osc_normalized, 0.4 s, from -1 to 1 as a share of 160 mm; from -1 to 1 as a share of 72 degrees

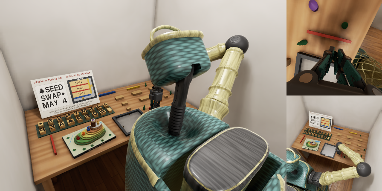R 514 -333 75, 0 1 -100, -100 1 0, 12. Base. Camera -219 348 740, 69 -54 -49, -59 -80 5

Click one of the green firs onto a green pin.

[0.075, 0.423, 0.106, 0.001, 0.001, -0.036, 1.00, 0.000, 0.000, 0.000]
